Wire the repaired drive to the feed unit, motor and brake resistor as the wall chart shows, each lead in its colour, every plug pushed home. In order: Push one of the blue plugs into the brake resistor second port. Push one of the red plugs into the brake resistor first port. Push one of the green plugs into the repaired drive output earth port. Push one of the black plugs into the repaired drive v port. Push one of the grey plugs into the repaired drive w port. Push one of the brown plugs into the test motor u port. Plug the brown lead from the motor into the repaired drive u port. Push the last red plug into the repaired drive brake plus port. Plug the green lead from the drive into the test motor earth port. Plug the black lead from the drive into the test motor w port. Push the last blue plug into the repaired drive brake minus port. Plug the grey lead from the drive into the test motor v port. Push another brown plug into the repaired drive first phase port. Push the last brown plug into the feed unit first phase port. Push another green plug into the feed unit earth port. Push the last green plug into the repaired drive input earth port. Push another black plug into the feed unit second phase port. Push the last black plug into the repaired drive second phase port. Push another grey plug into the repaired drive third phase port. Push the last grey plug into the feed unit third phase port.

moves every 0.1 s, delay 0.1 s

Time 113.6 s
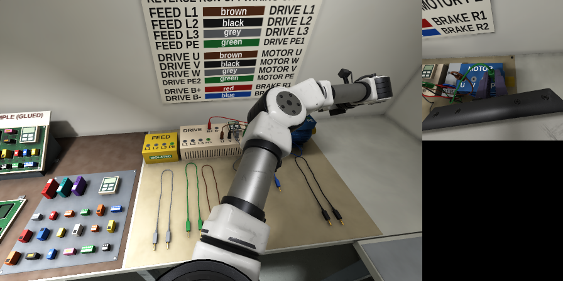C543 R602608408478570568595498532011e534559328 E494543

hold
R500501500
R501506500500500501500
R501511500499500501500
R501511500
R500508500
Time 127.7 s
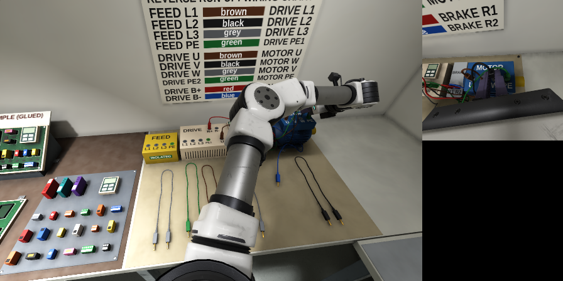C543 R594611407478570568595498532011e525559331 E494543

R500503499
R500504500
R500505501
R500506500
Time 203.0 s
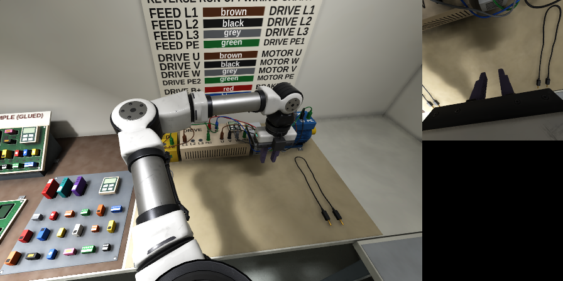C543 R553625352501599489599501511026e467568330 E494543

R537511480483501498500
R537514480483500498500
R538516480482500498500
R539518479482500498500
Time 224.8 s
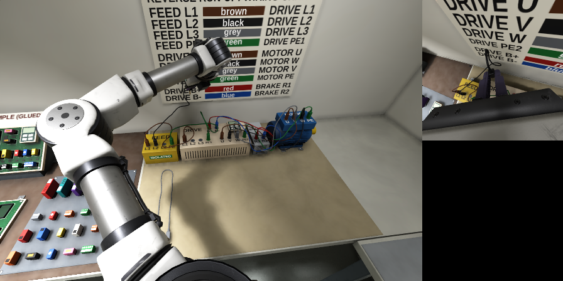C543 R481593412459570558582501557011e443560313 E494543

R501544483e488514494
R502536470e485506488
R503523459e482502483
R503515455
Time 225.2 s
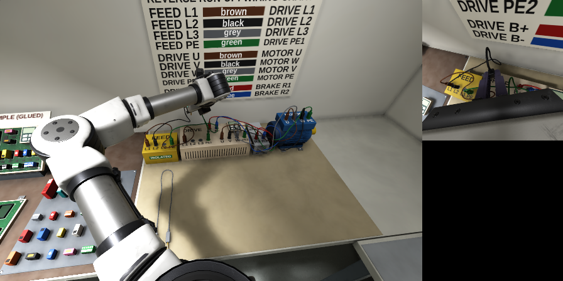C543 R481609400459570559582500557011e436564308 E494543

R503522464
R502532477
R500534490
R500529497
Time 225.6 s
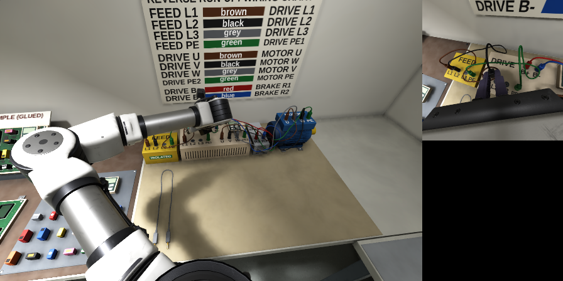C543 R482621389459570558582501557011e432568305 E494543

R501516500
hold
R500500500
hold
hold
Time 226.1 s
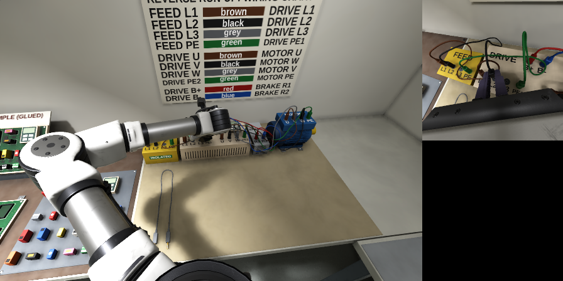C543 R482625389459570558582501557011e433570305 E494543

R500503500
R500506500
R500507500
R500507500
R500507500
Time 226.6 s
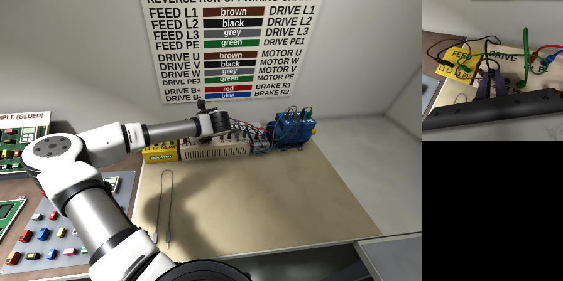C543 R482627389459570558582501557011e433571306 E494543

R500508500
hold
R499503500
Re498506499
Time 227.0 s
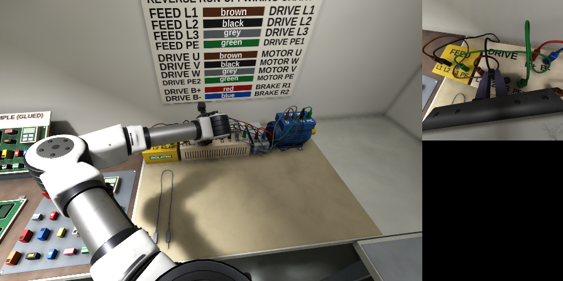C543 R482629389459570558582501557011e433572306 E494543

hold
hold
R499507500499500499500
R499512501
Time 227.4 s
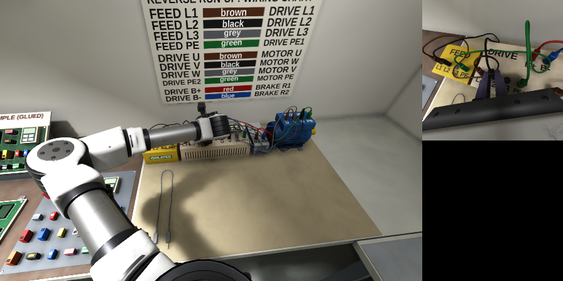C543 R482630389459570559582500557011e432574306 E494543

R499514501
R499514501498500499500
R499516501
R498513501
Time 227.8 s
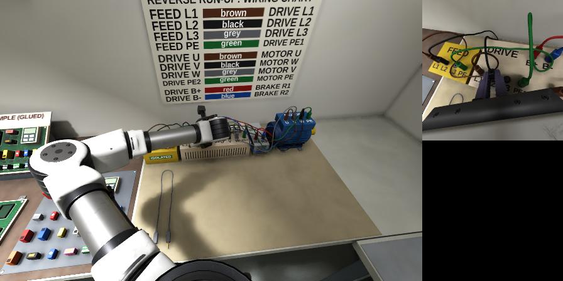C543 R482633390459570559582500557011e432575307 E494543

hold
hold
R499509501
R499504500498500500500
R499501500
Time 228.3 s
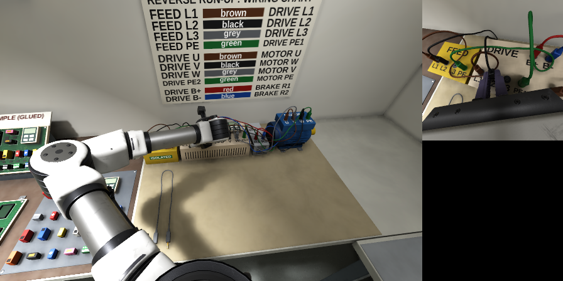C543 R482632390459570559582500557011e432575307 E494543

R500498500499500500500
hold
hold
R500498499500500500510
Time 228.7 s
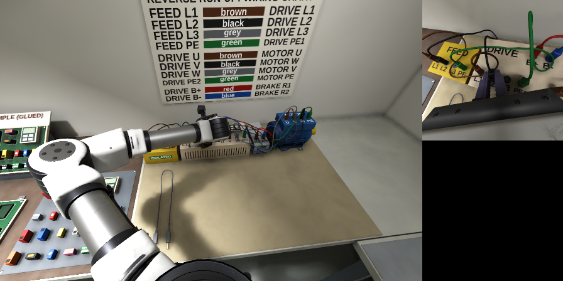C543 R482632389460571558582500557011e432574306 E494543

R500498499501500500509
hold
hold
hold
R500500500
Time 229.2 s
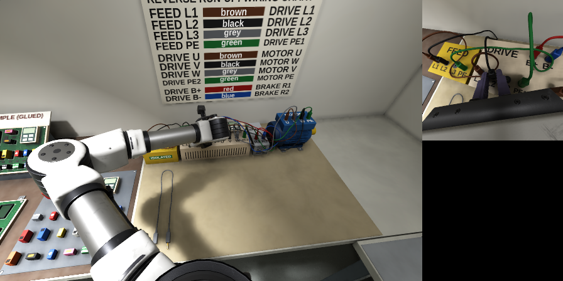C543 R482632389460570559582500557020e432574306 E494543

R503496496
R508486488
R511479480498500500500
R510478475495501498500
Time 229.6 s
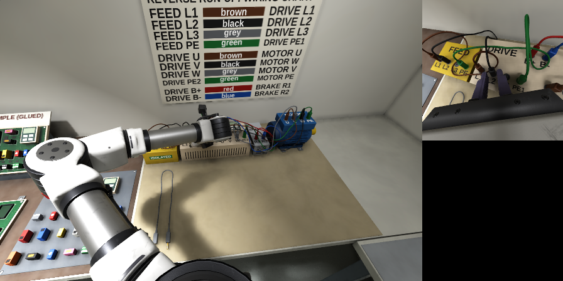C543 R485628386460570559582500557020e432571305 E494543

R506483472492502496506e492493488
R500490471488503494500
R496497471485503492500
R493501473484503491500
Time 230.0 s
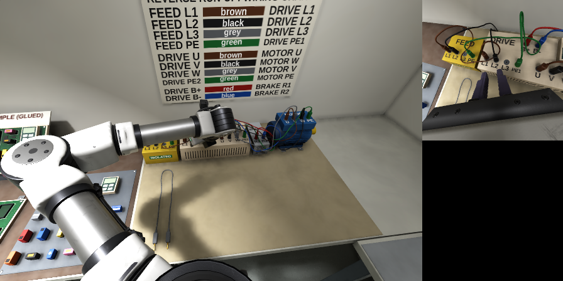C543 R486621373467580549584502554020e427568298 E494543

R492503474484504492500
R491503475484504492500
R492502475484504492500
R492502475484504492500
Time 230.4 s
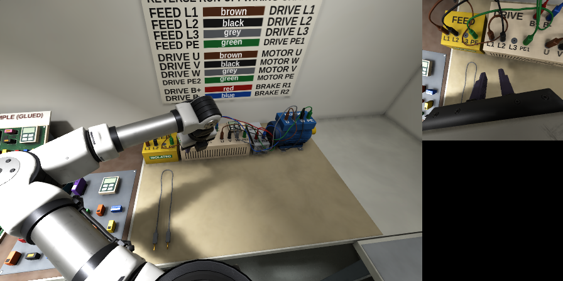C543 R483622362480593530588503548026e422570290 E494543

R492503474484504492500e490513485
R492505474484503492500e492512487
R491505475485503492500e493511487
R491506475484504493500
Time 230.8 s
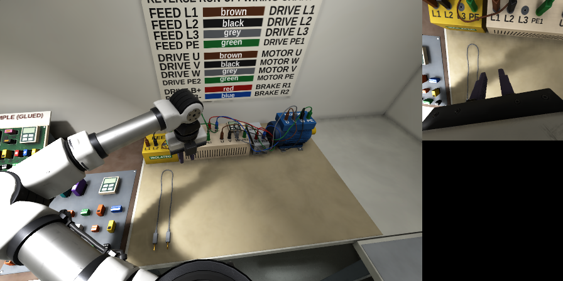C543 R480624351493599508591503542026e418575284 E494543

R492507474484504493500e495503489
R492508474484504493500e496495489
R491509473484504493500e496496489
R491511473483504494500e497497492
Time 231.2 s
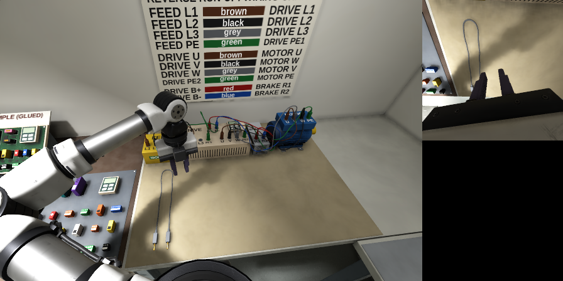C543 R476626340504599485593502536026e416575279 E494543

R491513474483504494500e499493495
R491514474484504495500e499493495
R491514473484504495500e500491497
R491516473483504495500e501492500
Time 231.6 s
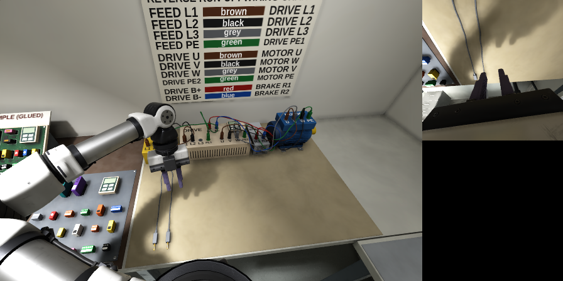C543 R473632328511591461595502530026e416572276 E494543

R491518474483504495500e502492503
R491519474483504495500e502496504
R491516477485504496500e503494506
R493513481488503497500e503495506
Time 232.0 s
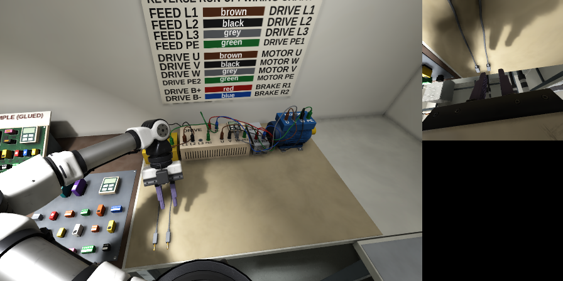C543 R469640317515578439597501524026e417570278 E494543

R496509488493502498500
R498504494497501499500
hold
R500500500
